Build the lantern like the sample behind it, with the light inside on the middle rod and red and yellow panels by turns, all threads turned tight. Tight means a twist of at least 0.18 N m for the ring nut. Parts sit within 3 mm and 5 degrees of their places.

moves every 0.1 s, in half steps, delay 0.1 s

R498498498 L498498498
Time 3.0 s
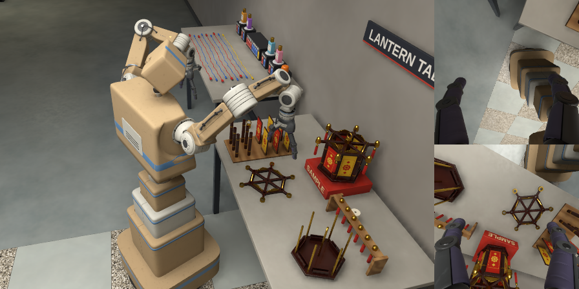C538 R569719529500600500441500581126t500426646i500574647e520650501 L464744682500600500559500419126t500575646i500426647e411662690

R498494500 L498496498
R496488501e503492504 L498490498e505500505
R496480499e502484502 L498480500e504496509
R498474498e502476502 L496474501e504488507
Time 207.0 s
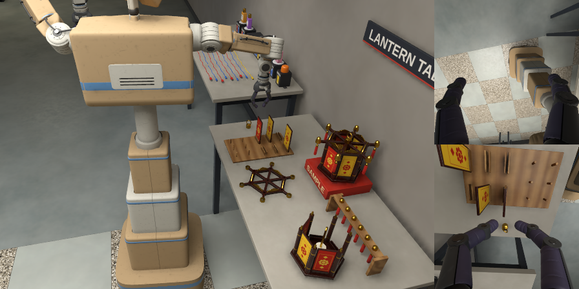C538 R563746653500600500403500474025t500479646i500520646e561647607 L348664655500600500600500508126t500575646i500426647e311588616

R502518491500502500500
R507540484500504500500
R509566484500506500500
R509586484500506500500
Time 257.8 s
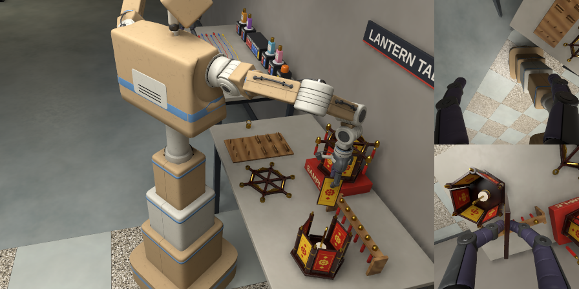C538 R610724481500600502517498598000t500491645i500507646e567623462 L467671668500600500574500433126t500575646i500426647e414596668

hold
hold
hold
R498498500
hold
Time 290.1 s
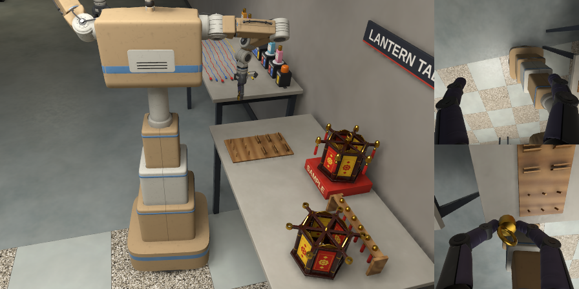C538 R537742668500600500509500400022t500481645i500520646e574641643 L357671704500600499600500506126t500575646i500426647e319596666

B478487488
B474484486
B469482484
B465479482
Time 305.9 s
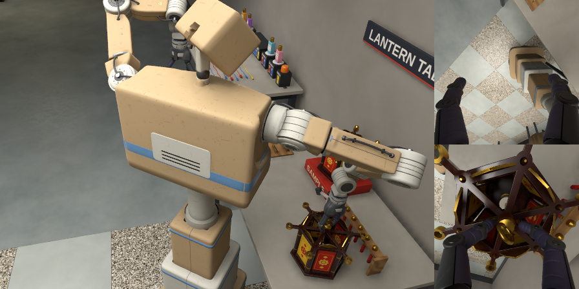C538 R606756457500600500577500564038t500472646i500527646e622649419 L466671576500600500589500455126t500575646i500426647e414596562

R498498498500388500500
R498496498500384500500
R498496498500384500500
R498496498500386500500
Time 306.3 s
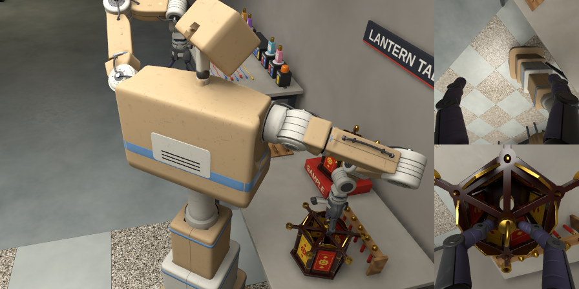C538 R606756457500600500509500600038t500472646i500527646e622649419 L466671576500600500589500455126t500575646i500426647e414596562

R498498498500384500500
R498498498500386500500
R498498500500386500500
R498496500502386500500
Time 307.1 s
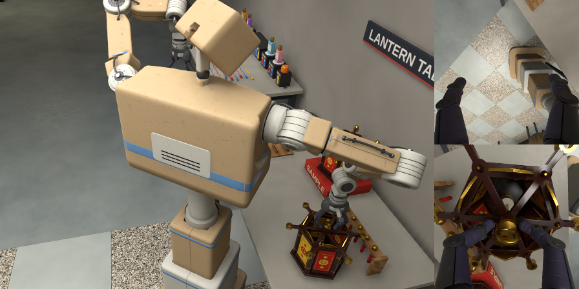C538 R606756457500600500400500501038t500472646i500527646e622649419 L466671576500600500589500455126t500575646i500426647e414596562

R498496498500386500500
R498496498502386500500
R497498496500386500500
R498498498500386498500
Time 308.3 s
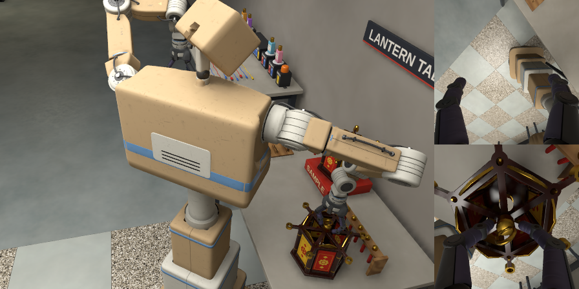C538 R606756457500600500577500437038t500472646i500527646e623649420 L466671576500600500589500455126t500575646i500426647e414596562

R498498498500422500500
R498498500500464500500
hold
Rt500504500i500497500
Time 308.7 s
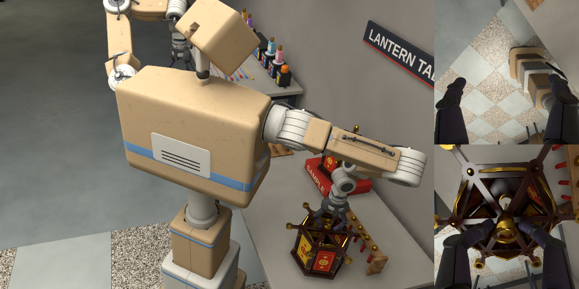C538 R607756457500600500597500477038t500472646i500527646e623649419 L466671576500600500589500455126t500575646i500426647e414596562

Rt500505500i500496500
Rt500505500i500496500
Rt500505500i500496500
Rt500500499i500496500
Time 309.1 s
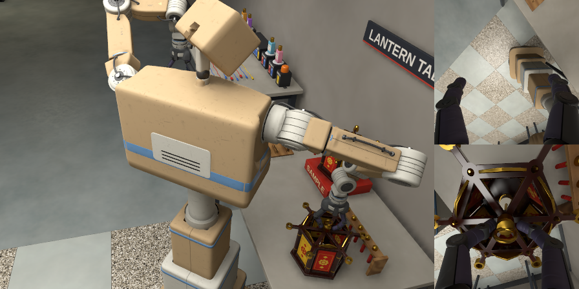C538 R606756457500600500597500476030t500476646i500523646e623649419 L466671576500600500589500455126t500575646i500426647e414596562

Ri500496500
Ri500496500
Rt500501500i500499500
Rt500508498i500491497
Rt500514496i500483493
R496496499500502500500t500516494i500479491
R498496498500536500500t500515495
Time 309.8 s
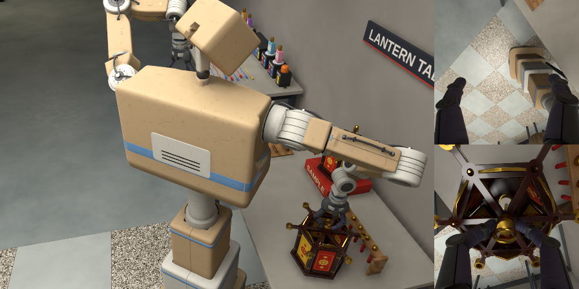C538 R606756457500600500597500476025t500477646i500519646e623649419 L466671576500600500589500455126t500575646i500426647e414596562

R498496498500580500500t500515495i500479492
R498496498500608500500
R498496498500614500500
R498496500500614500500
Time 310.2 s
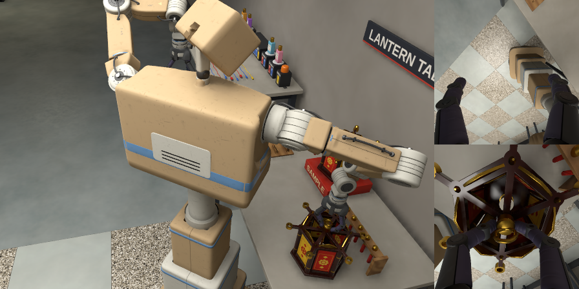C538 R606756457500600500576500435023t500478645i500518646e623649419 L466671576500600500589500455126t500575646i500426647e414596562

R498498500500616500500e501500506
R498496500500616498500
R498496500500614498500
R498498500500616500500
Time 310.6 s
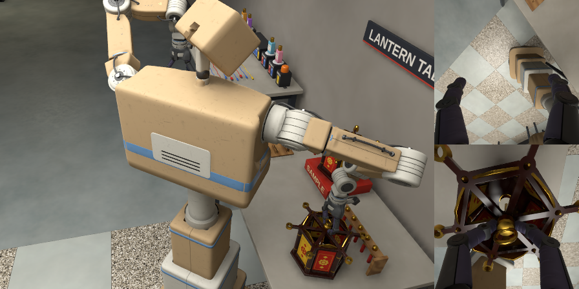C538 R606756457500600500504500400022t500479645i500518646e623649419 L466671576500600500589500455126t500575646i500426647e414596562

R498496500500616500500
R498496500500614500500
R500498500500616500500
R500498500500616500500
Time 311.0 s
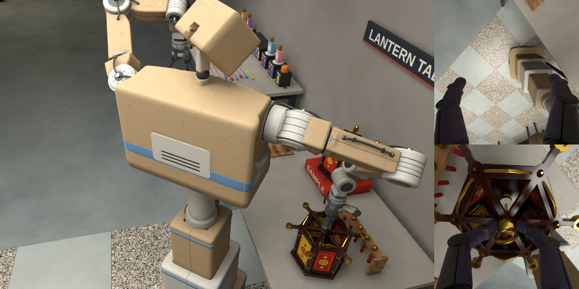C538 R606756457500600500430499429022t500480645i500519646e623649419 L466671576500600500589500455126t500575646i500426647e414596562

R500496500500614498500
R500496500500614498500t500512496i500478491
R500498500500618498500
R500498500500614500500e503496504
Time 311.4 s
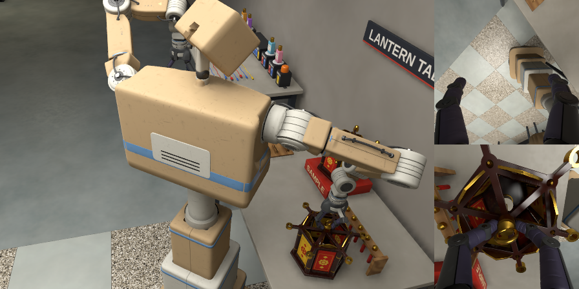C538 R606756457500600500400500504022t500480645i500519646e623650419 L466671576500600500589500455126t500575646i500426647e414596562

R502498500502614500500
R502498498500616498500
R502496498500614498500
R502498498500614500500
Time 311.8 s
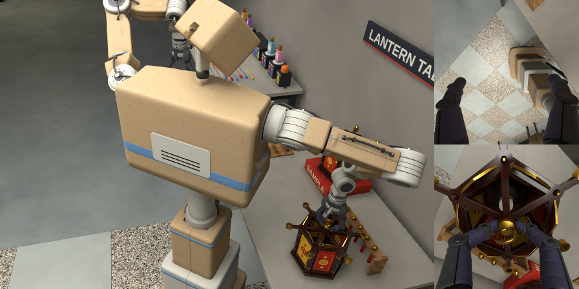C538 R606756457500600500435500576022t500480645i500519646e623649419 L466671576500600500589500455126t500575646i500426647e414596562

R502498498500614500500
R501496496500618500500
R501498496500616500500
R499498496500614500500
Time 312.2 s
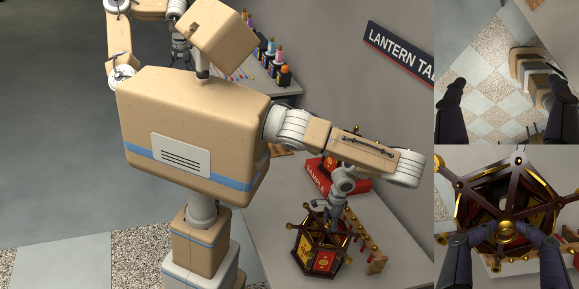C538 R606756457500600500512500599022t500480646i500518646e622650419 L466671576500600500589500455126t500575646i500426647e414596562

R499498496500614500500
R499498496500614500500
R499498496500612500500
R499498496500578500500
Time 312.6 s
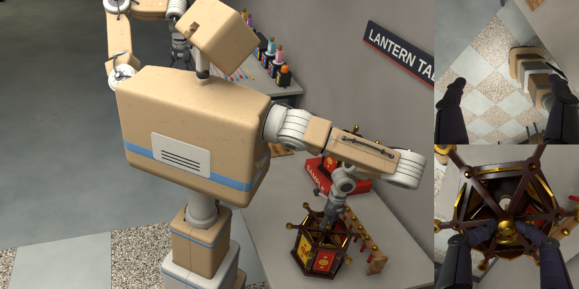C538 R606756457500600501580500560022t500479646i500518646e622650418 L466671576500600500589500455126t500575646i500426647e414596562

R499498496500536500500
hold
hold
Rt500511496i500482493
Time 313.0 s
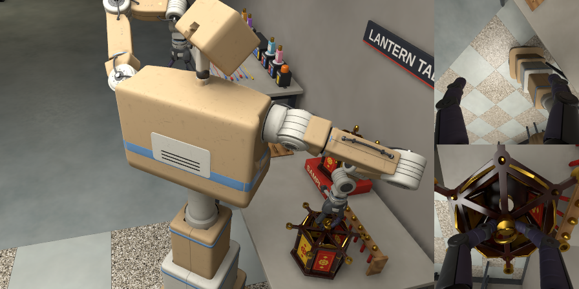C538 R606756457500600501596500528022t500479646i500518646e622650418 L466671576500600500589500455126t500575646i500426647e414596562

Rt500505498i500492497
Rt500499500i500501500
Rt500497500i500503500
Rt500496500i500505500
Rt500494500i500508500
Rt500496500i500506500
R496496501t500498500
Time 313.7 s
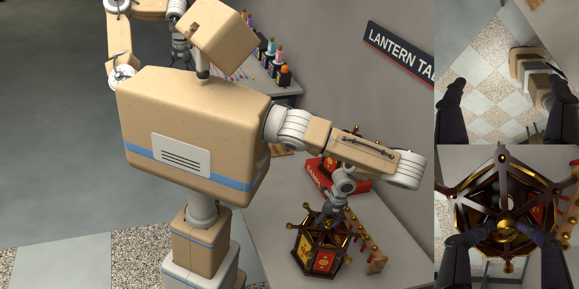C538 R607756457500600500596500528032t500474646i500523646e622650418 L466671576500600500589500455126t500575646i500426647e414596562

R496496501500496500500
R496496499500462500500
R498498498498420500500
R498498498498394500500e504498511
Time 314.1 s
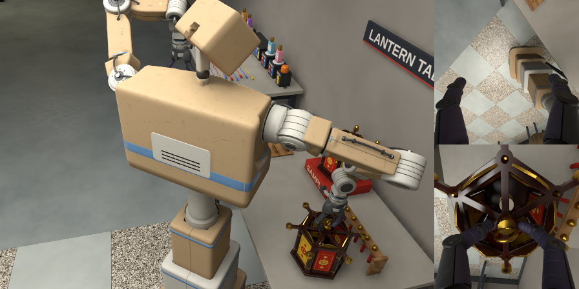C538 R606756457500600500593500537038t500472646i500527646e622650418 L466671576500600500589500455126t500575646i500426647e414596562

R498496498500388500500
R498496498502388500500
R497498496500384500500
R498498498500384500500
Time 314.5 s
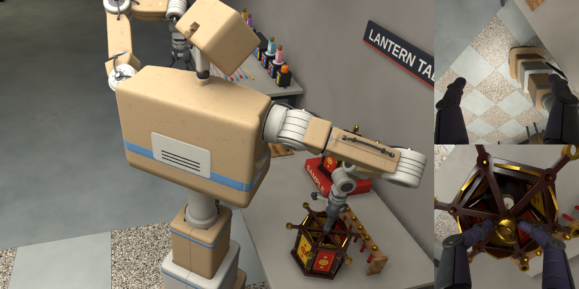C538 R606756457500600500540500592038t500472646i500527646e623649419 L466671576500600500589500455126t500575646i500426647e414596562

R498496500500384500500
R498496498500384500500
R496498499500386500500
R498498498500386500500
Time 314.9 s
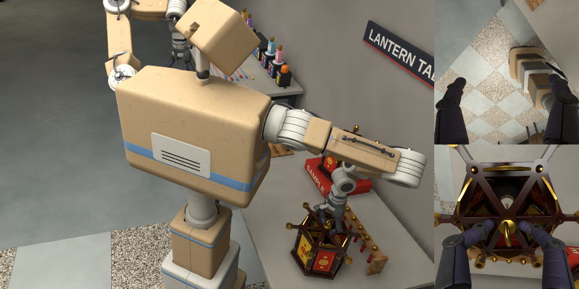C538 R606756457500600500459500591038t500472646i500527646e623649419 L466671576500600500589500455126t500575646i500426647e414596562

R498498498500386500500
R498496498500384500500
R498496498500386500500
R498496500502386500500
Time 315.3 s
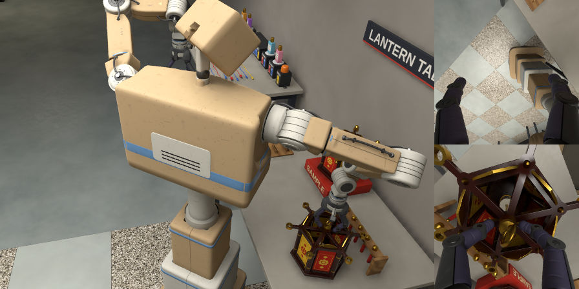C538 R606756457500600499406500533038t500472646i500527646e623650419 L466671576500600500589500455126t500575646i500426647e414596562

R498498498502386500500
R498498498500384500500
R498498498500384500500
R498496500500386500500
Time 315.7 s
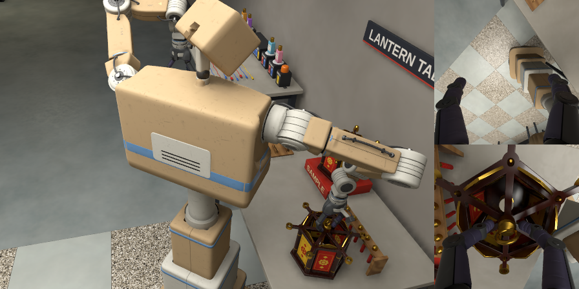C538 R606756457500600500412500453038t500472646i500527646e623649419 L466671576500600500589500455126t500575646i500426647e414596562

R498496498500386500500
R496498499500386500500e504496509
R496498499500384500500
R498496500502384500500
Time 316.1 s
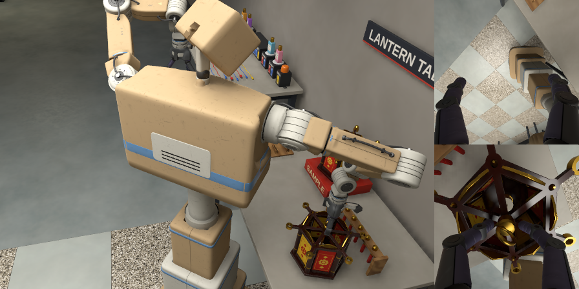C538 R606756457500600499473499404038t500472646i500527646e623649420 L466671576500600500589500455126t500575646i500426647e414596562

R498496498500386500500
R498498498500384500500
R498498498500386500500
R498498498500386500500
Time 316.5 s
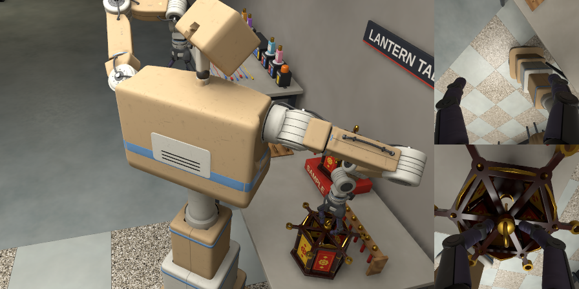C538 R606756457500600499553500415038t500472646i500527646e623649420 L466671576500600500589500455126t500575646i500426647e414596562

R498496498500388500500
R498496498500420502500
R498496498500466500500
hold
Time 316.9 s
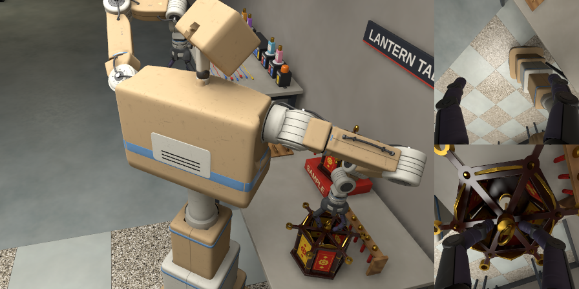C538 R606756457500600499596500472038t500472646i500527646e623649420 L466671576500600500589500455126t500575646i500426647e414596562

Rt500503500i500497500
R498498498t500504500i500496500
Rt500504500i500496500
Rt500504500i500496500
